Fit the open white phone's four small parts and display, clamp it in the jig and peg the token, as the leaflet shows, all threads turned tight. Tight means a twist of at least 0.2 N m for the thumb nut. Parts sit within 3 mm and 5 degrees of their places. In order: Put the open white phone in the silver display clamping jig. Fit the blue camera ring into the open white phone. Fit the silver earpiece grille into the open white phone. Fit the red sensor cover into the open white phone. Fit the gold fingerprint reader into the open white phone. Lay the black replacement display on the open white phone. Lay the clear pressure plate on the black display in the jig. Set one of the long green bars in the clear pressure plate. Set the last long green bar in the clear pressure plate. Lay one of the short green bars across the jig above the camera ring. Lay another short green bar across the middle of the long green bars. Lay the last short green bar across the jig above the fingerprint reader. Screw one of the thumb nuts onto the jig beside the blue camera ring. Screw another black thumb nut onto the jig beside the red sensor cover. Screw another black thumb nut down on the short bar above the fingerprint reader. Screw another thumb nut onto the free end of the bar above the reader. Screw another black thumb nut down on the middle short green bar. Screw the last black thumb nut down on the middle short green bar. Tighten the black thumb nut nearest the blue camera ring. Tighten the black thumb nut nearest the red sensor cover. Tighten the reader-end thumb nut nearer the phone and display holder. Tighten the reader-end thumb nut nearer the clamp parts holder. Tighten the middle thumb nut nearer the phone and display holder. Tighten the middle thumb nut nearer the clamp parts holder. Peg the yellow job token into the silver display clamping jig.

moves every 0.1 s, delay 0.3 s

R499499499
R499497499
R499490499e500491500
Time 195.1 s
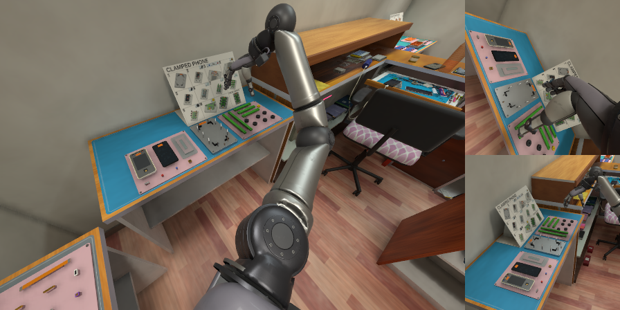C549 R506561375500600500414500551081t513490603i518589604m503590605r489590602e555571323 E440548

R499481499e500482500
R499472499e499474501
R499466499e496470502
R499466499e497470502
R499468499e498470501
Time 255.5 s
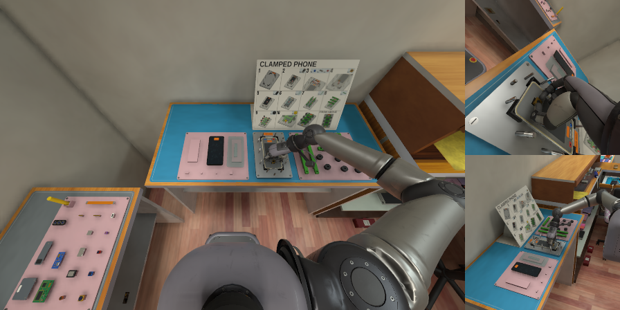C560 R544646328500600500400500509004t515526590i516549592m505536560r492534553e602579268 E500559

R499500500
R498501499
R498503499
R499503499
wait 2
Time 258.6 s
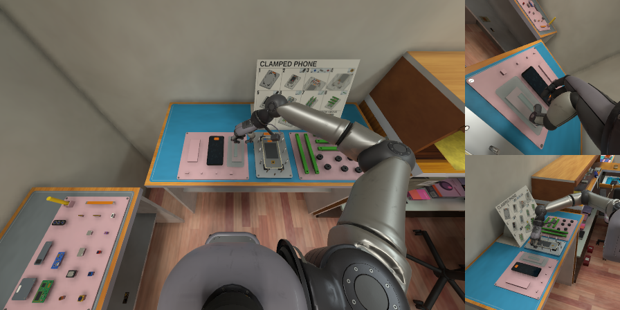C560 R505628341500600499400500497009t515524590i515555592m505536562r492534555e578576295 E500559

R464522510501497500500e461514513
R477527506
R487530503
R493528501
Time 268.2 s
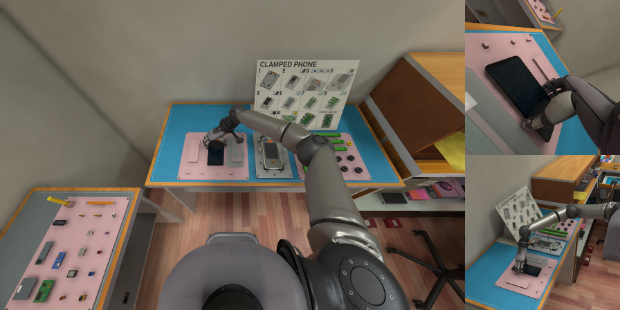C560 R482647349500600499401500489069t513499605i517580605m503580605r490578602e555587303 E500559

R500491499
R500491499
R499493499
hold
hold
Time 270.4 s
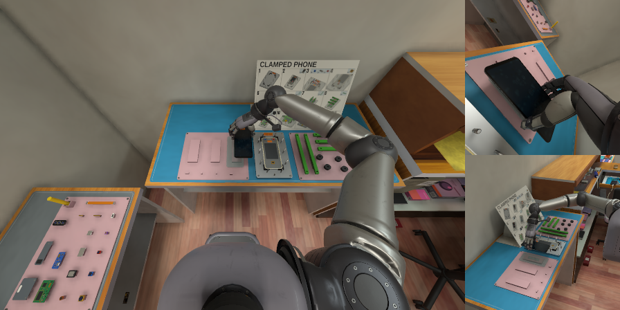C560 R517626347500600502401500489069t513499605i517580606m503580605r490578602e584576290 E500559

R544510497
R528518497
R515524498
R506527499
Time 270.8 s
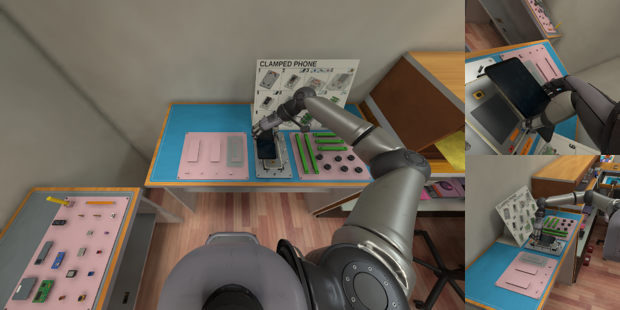C560 R538627346500600503401500490069t513499605i517580606m503580605r490578602e592576283 E500559

R501528499
R500526499
R499521499
R499513499501500500500
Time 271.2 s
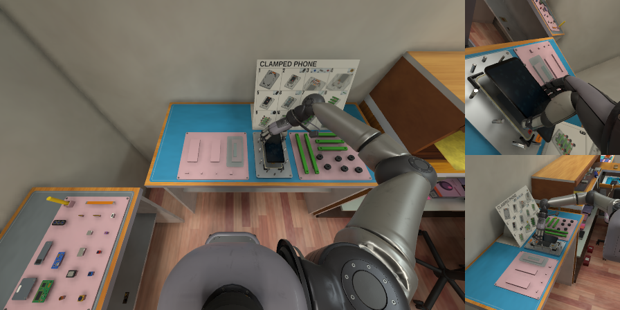C560 R544635345500600503401501489069t513499605i517580606m503580605r490578602e592579282 E500559

hold
hold
hold
hold
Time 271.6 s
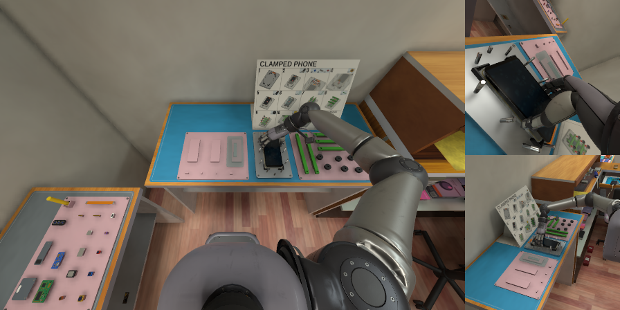C560 R544641345500600503401501489069t513499605i517580606m503580605r490578602e592581282 E500559

R499500500
R499501500
R499503500
R499504499
R499503498
R499502497501500500500t499505500i500497500m500499500
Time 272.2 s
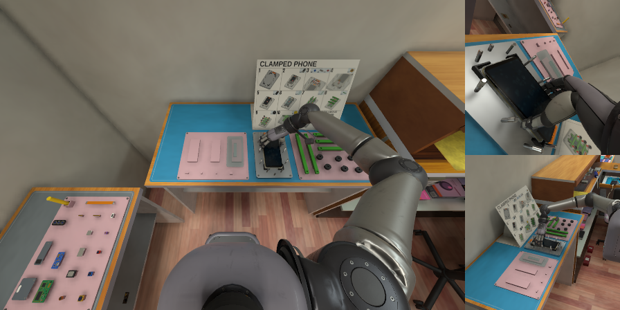C560 R544642345500600503401501489069t513499605i517580606m503580605r490578602e591581282 E500559

Rt500502500i500499500r500499500
Rt500499500i500501500m500501500r500501500
R499499499t500498500i500502500m500503500r500503500
Rt500497500i500503500m500504500r500504500
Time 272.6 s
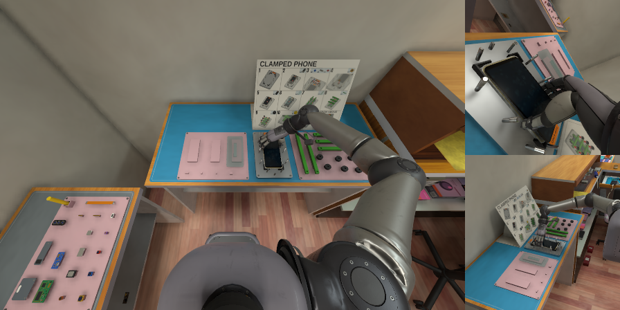C560 R544643345500600504401501489069t513498605i517580606m503580605r490578602e592581282 E500559

hold
Rm500503500r500505500
Rt500499500i500501500
hold
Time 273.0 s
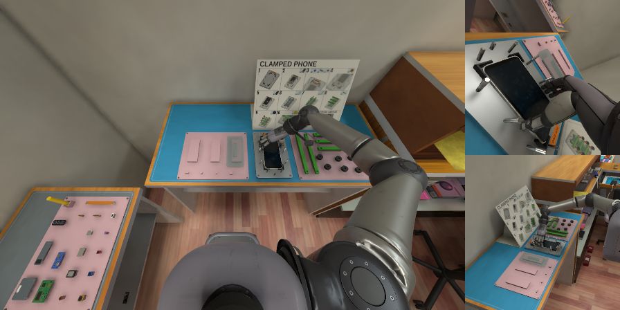C560 R544643345500600504401501489075t513495604i517584605m503583605r490581602e592581282 E500559

hold
hold
hold
hold
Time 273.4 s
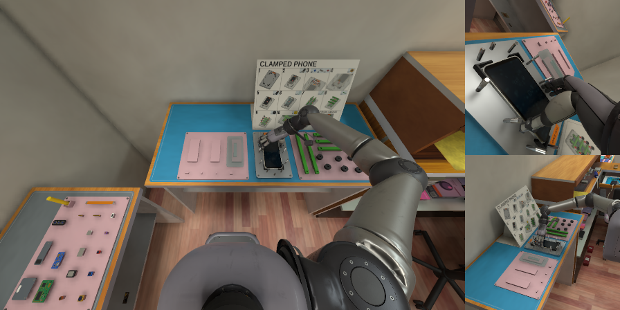C560 R544643345500600504401501489079t513494604i517585605m503585605r490585602e592581282 E500559

hold
hold
hold
hold
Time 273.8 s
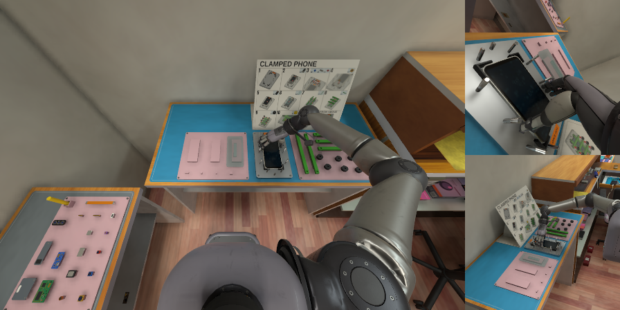C560 R544643345500600504401501489079t513494604i517585605m503585605r490585602e592581282 E500559

hold
hold
hold
hold
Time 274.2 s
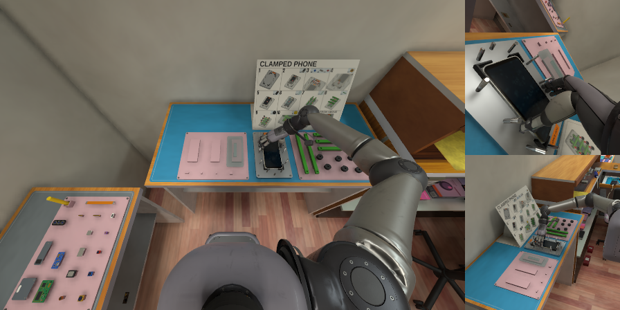C560 R544643345500600504401501489079t513494604i517585605m503585605r490585602e592581282 E500559

hold
hold
hold
R499496499
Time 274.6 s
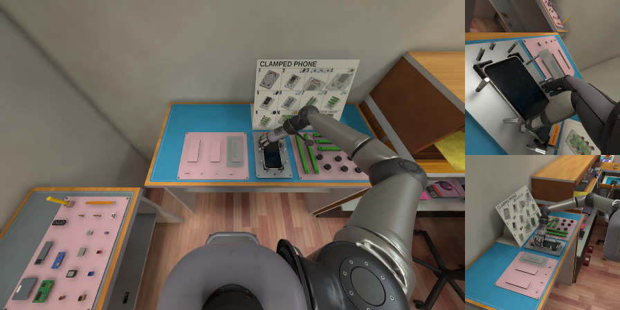C560 R544643345500600504401501489079t513494604i517585605m503585605r490585602e592581282 E500559

R499493499t500505500i500496500m500496500r500496500
R499493500t500512500i500488500m500488500r500488500
R499495500t500512500i500489500m500488500r500488500
Rt500511500i500490500m500488500r500488500
Rt500512500i500489500m500488500r500488500
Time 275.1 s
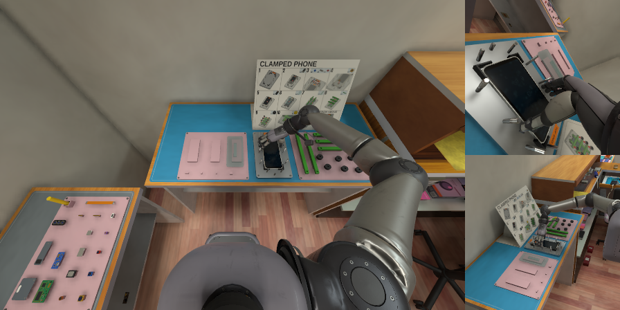C560 R544642345500600504401501490073t513497605i517582606m503583605r490583602e592581282 E500559

Rt500512500i500489500m500488500r500488500
Rt500511500i500489500m500488500r500488500
Rt500510500i500487500m500488500r500488500
Rt500510500i500487500m500488500r500488500
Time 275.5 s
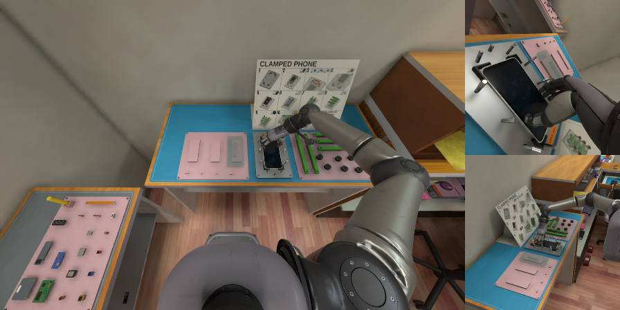C560 R544641345500600504401501490043t513512605i517567606m503567605r490567602e592580282 E500559

Rt500510500i500493500m500494500r500495500
Rt500504500i500495500m500495500r500495500
Rt500503500m500499500
Rt500504498i500495498m500497499r500498500
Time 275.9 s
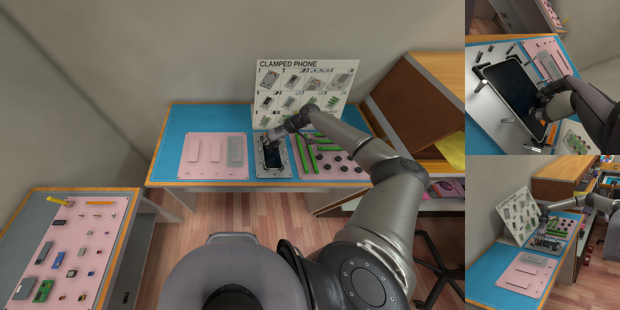C560 R544641345500600504401501489013t513526605i517551606m503551606r490551602e592580282 E500559

Rt500502500i500499500m500499500
Rt500501500m500499500
Ri500501500
hold
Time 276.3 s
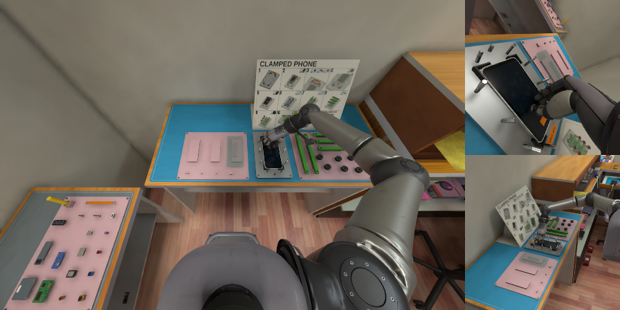C560 R544641345500600504401501489007t513530604i517549606m503549605r490549602e592580282 E500559

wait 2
R499499504500502500500
R500499510499503500500e494505505
R500499517498506500500
R500500522497507500500
R500500522497507500500
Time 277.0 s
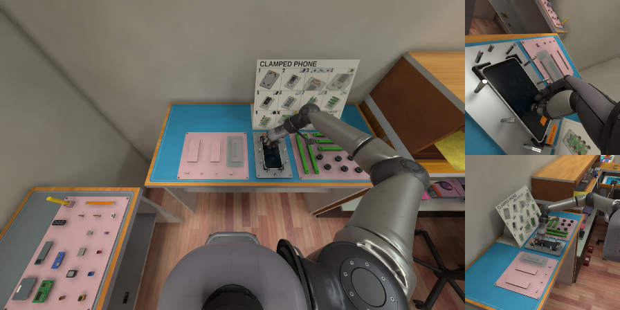C560 R544641346500600504400501490006t513530605i517548605m503549605r490549602e591581282 E500559

R500499519498506500500
R499498512499504500500
hold
R499499501500501500500
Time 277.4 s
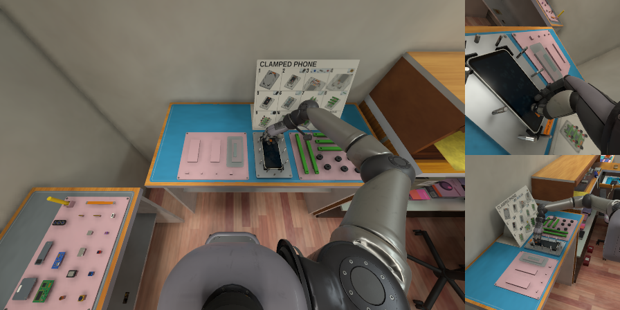C560 R544642353500600500400500498006t513530605i517548605m503549605r490549602e587582287 E500559

hold
R499501500
R499503500
R499504500
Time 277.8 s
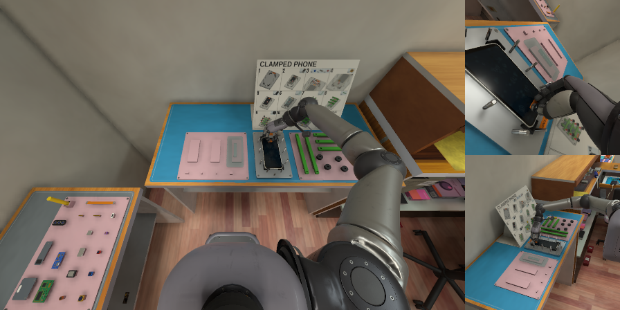C560 R544642355500600500400500500006t513530605i517548605m503549605r490549602e586582288 E500559

R499504499
R499503499
hold
hold
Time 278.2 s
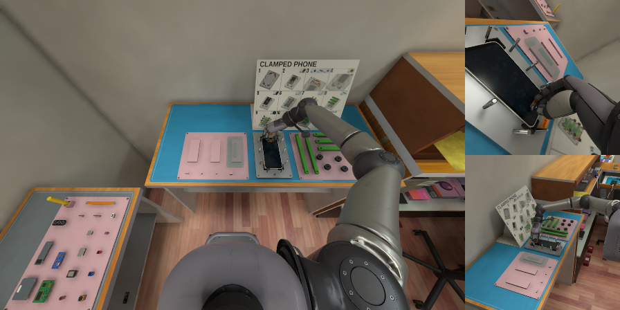C560 R544643355500600500400500500006t513530605i517548605m503549605r490549602e585583288 E500559

R498501500
hold
hold
R498501500t500501500
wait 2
R498501500
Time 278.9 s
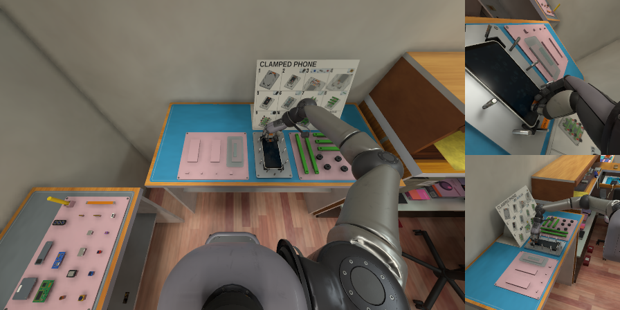C559 R544643355500600500400500500007t513529605i517548605m503549605r490549602e585583289 E500559

Rt499502499
hold
R499500500
R499498500
R499496500t499501500
R499494500
R499495499t500499500
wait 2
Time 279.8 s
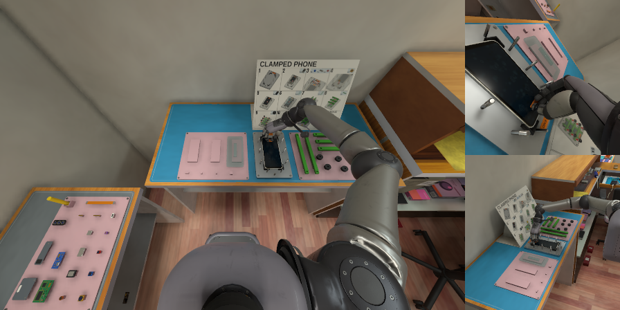C560 R544643355500600500400500500005t512531604i517548605m503548605r490549602e585582289 E500559

hold
R499494499
R499488499
R499478499
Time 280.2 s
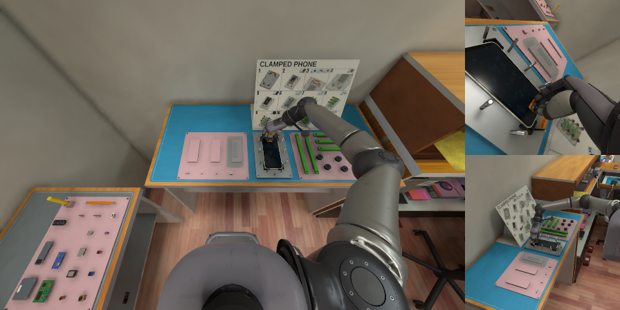C560 R544642355500600500400500500006t512530604i517548605m503548605r490549602e585582288 E500559

R500470499
R499470499
R499476499
R499486499
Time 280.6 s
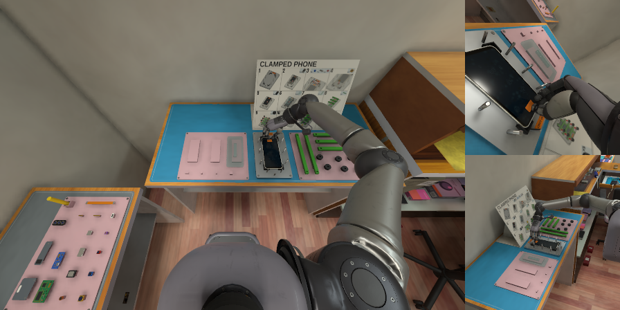C560 R544635355500600500400500500006t512530604i517548605m503548605r490549602e586580288 E500559

hold
R499497499
hold
hold
